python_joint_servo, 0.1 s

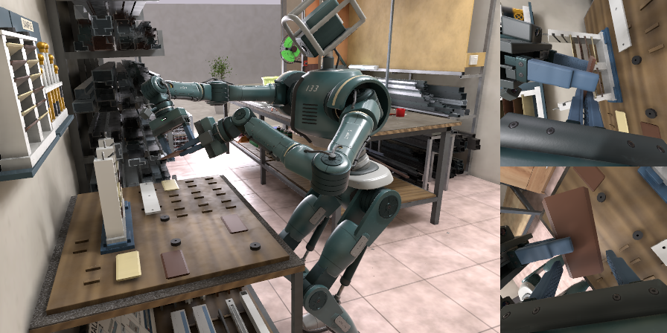R joints 94 4 -81 45 -67 96 -14, 542 23 252, -27 38 -89, 79 -44 -42, 74. L joints 62 41 -61 120 -149 60 127, 545 63 263, 79 -44 -42, -27 37 -89, 4. Torso joints 293. Base. Camera 700 1107 532, -31 -90 -30, -94 34 -3
right.servo_j([1.634, 0.077, -1.414, 0.787, -1.161, 1.670, -0.250])
right.gripper.move(0.074)
left.servo_j([1.085, 0.718, -1.070, 2.098, -2.601, 1.047, 2.223])
left.gripper.move(0.004)
torso.move(0.293)
base.move(0.000, 0.000, 0.000)

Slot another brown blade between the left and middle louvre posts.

right.servo_j([1.650, 0.073, -1.410, 0.763, -1.156, 1.690, -0.261])
left.gripper.move(0.000)
